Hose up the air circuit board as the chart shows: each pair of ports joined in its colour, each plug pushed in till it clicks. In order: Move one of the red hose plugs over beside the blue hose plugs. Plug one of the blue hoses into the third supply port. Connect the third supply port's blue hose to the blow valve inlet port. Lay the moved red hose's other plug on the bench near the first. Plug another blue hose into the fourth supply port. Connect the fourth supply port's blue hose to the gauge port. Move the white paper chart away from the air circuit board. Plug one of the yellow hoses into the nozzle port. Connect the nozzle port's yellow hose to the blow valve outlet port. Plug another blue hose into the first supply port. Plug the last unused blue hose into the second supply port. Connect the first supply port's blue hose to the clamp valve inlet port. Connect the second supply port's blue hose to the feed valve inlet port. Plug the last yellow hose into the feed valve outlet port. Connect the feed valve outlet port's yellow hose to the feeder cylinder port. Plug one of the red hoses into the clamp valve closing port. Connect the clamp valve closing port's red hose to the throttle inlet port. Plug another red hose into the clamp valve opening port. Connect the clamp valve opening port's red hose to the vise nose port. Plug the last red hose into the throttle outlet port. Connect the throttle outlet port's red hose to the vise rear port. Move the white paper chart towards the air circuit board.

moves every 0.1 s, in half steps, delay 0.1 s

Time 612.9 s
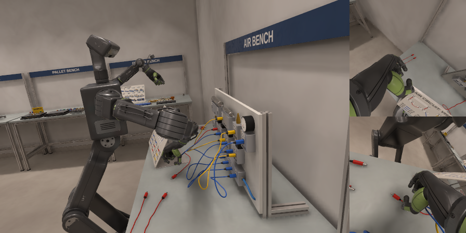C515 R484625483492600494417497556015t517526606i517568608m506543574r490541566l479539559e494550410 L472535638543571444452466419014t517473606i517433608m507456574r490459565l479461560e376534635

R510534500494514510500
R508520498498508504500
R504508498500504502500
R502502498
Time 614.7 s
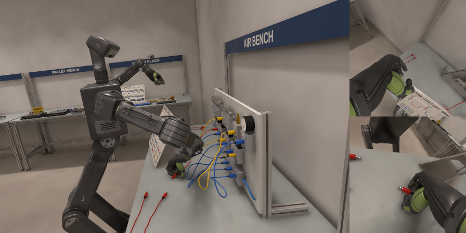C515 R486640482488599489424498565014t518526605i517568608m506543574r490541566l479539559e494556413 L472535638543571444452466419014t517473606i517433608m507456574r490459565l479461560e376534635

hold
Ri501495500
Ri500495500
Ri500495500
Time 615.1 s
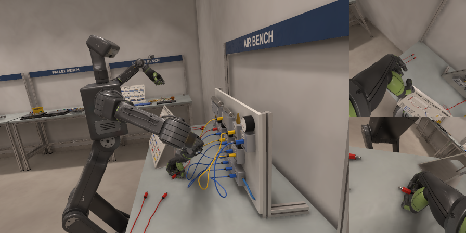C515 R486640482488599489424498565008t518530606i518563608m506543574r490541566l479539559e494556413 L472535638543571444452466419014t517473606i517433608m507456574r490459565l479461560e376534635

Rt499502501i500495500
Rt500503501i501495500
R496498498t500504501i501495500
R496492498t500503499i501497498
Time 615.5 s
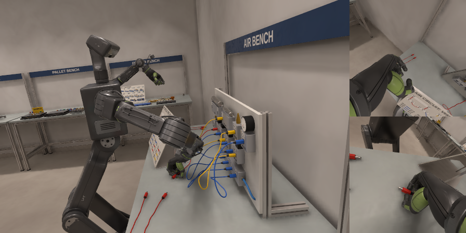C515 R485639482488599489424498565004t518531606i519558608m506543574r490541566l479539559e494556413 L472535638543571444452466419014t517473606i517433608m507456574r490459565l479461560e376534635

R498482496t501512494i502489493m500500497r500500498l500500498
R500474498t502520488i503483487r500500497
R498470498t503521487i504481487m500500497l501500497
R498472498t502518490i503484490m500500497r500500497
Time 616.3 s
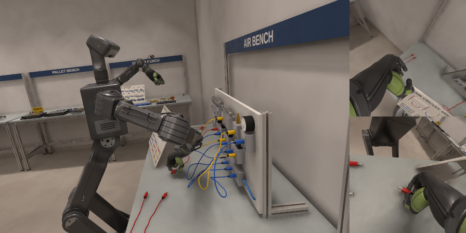C515 R485633482488599489424497565001t518534606i518557608m506543568r490540561l479540555e494552411 L472534638543571444452466419014t517473606i517433608m507456574r490459565l479461560e376534635

hold
R496496498t501508495i502491495m500500497r500501497l500501498
R496478496502492496500t501507496i502493496l500501498
R496458496506484488500t501505497i501494497m500501498
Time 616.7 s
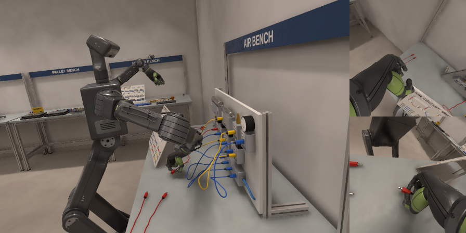C515 R485631482489599489423498563001t518534606i519557608m506543564r490541557l478541552e494552410 L472535638543571444452466419014t517473606i517433608m507456574r490459565l479461560e375534635

R494440496515474478500t500504497i500495498r500501499l500501499
R492428496523466473500m500501499l500501499
R496424498527464471500t500503498i500495499m500501499r499501499
R500424500529466473500i501495498r499501499
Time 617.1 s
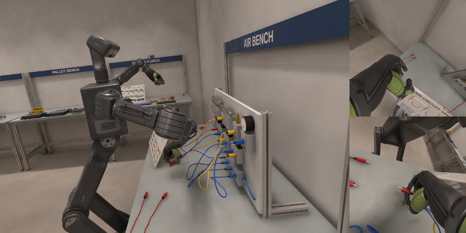C515 R485617482509600504411506545002t518534606i518557608m506545563r490542556l478542551e490545403 L472535638543571444452466419014t517473606i517433608m507456574r490459565l479461560e375534635

R506422504531466475500t500504497e477468467
R512418508533464475500t500505497i501494497e479468473
R520412515533464477500t500504497r500501500e483474480
R525408521531464481500e494474494
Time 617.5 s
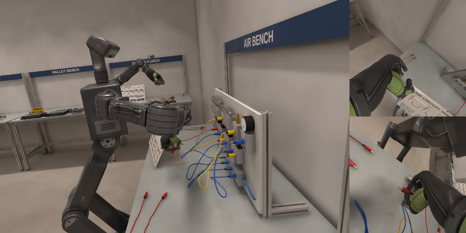C515 R488599485523592531404516523003t518534606i518557608m506545563r490543556l478542551e486538397 L472534638543571444452466419014t517473606i517433608m507456574r490459565l479461560e376535635

R535410531524466485500t500505497
R543416539516466486500t500506497i501493497
R551426547508468484500t501506496i502492496
R557434555500468482500t501506497i502493497
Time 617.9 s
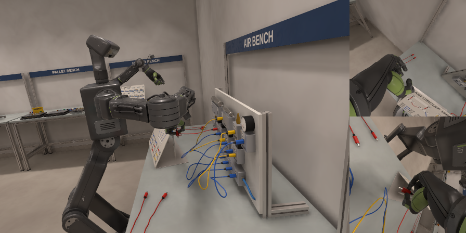C515 R497581494523584549403526501003t518534606i518557608m506545563r490543556l478542551e491533403 L472534637543571444452466419014t517473606i517433608m507456574r490459565l479461560e376534635

R560446566495468480500t501505497i501494497e560462590
R562460572489466474500t500504498
R562476574483466470500t500505497
R560490576479466465500
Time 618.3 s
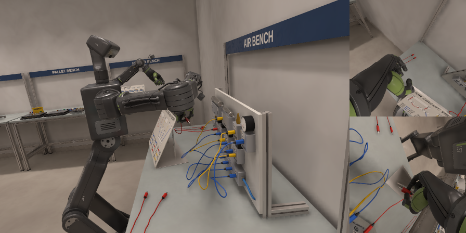C515 R511572509525584548413541474003t518534606i518557608m506545563r490543556l478542551e503526425 L472535638543571444452466419014t517473606i517433608m507456574r490459565l479461560e376535635

R556506573479466463500t500506496i501493496
R552518571479466463500e519476615
R548530569479466461500
R544540567477466461500i501493497
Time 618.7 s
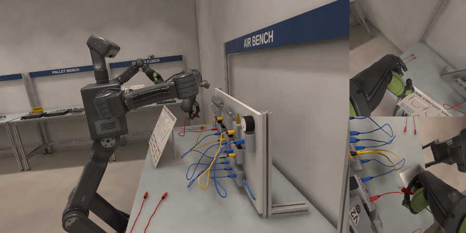C515 R523575525535584542436554446002t518534606i518557608m506545563r490543556l478542551e508521449 L472534638543571444452466419014t517473606i517433608m507456574r490459565l479461560e376534635

R540552567477466463500
R538560565477466463500
R536570563479464465500
R533574557479466467500e482528592
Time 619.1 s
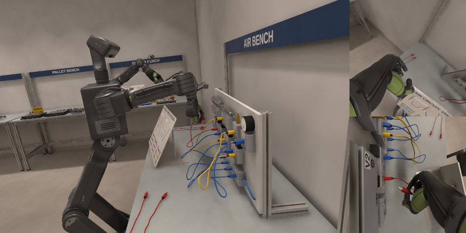C515 R532588540546580538467555423002t518534606i518557608m506545563r490543556l478542551e507524471 L472535638543571444452466419014t517473606i517433608m507456574r490459565l479461560e376534635

R529566545483470472500e482530576
R525554533489474480500e487538552
R522538519492480486500e491536528 Le504504500
R518524506498486492500e498530512
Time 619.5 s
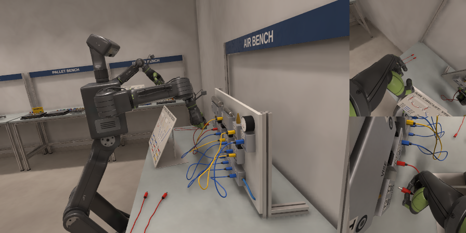C515 R539599549551577539491550414002t518534606i518557608m506545563r490543556l478542551e504531483 L472535638543571444452466419014t517473606i517433608m507456574r490459565l479461560e375534635

R512510500500492496500t501505497i501494497e500522500
R506500498t501503498i501496498e502514500
Rt501502499m500500501r500500501l501500501e498512502
Rt500502499m500499502r500499502l501499502
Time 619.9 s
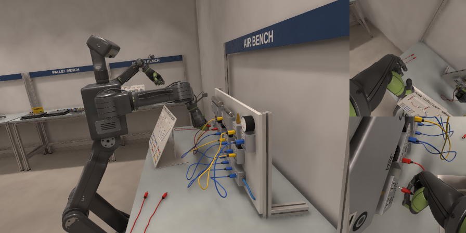C515 R540601549550576541495550413003t518534606i518558608m506545563r490543556l478542551e504534482 L472534637543571444452466419014t517473606i517433608m507456574r490459565l479461560e376535635

hold
Rm500499502
hold
hold
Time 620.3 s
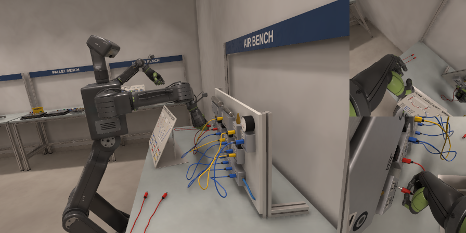C515 R540601549550576541495550413002t518533607i519558608m506544565r490542558l479541553e504534482 L472535638543571444452466419014t517473606i517433608m507456574r490459565l479461560e376534635

R502498498
R506500498e498512502
R508500498e498518500
R508498498e500516500 Le500500500
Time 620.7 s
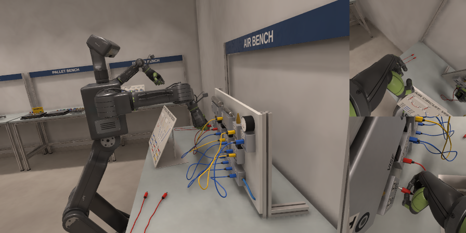C515 R542601549550576541495550413002t518533607i519558608m506544565r490542558l479541553e504536482 L472534638543571444452466419014t517473606i517433608m507456574r490459565l479461560e375534634

R506498496
R504498496
R506492498
R508496496t500503498e498510500
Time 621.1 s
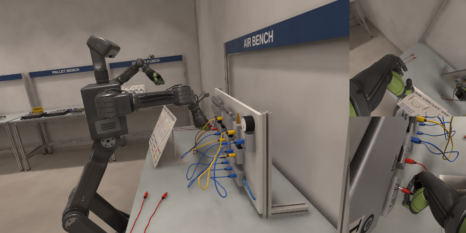C515 R543601549550576541495550413002t518533606i519558608m506544565r490542558l479541553e504537482 L472534638543571444452466419014t517473606i517433608m507456574r490459565l479461560e375534635

Rt501504497
R506496494i501495498m500501499r500500499l500500499
R504494494t502505497i501494497m500501498r500501498l500501499
R504492492i501493497
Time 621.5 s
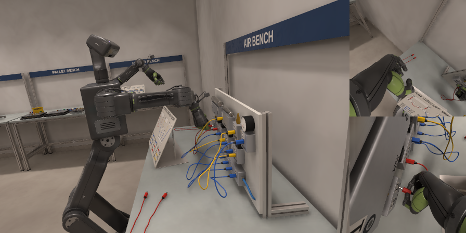C515 R543601549550576541495550413002t517534606i519558608m506545565r490542557l478541552e504538482 L472535638543571444452466419014t517473606i517433608m507456574r490459565l479461560e375534635

R504490490t502506497l500501499
R504490488m500500499
R504488488
R506488490
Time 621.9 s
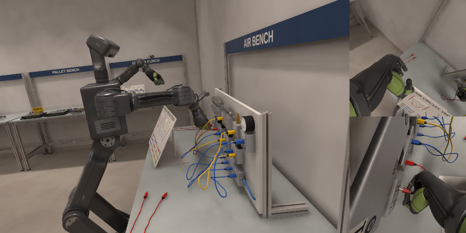C515 R543599548550576541495550413002t517534606i518557608m506545563r490543556l478542551e504538480 L472535638543571444452466419014t517473606i517433608m507456574r490459565l479461560e375534635

R504492492
hold
hold
R496498496
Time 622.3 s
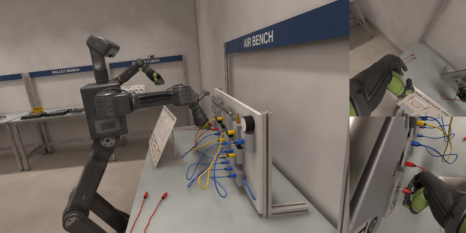C515 R543599548550576541495550413002t517534606i518557608m506545563r490543556l478542551e505537480 L472535638543571444452466419014t517473606i517433608m507456574r490459565l479461560e375534635

R488500496
R488500496
R490500498t501503498i501495498r500500499
Rt500501499i500497499r499500500
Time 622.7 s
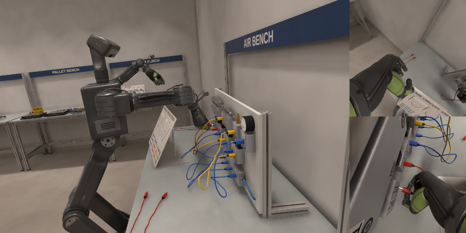C515 R542599547551576541495550413002t519534606i518557608m506545563r490543556l478542551e505537479 L472535637543571444452466419014t517473606i517433608m507456574r490459565l479461560e375534634

Rm500500502r500500501l501499501
Rr500499502l501499502
Ri501496498
hold
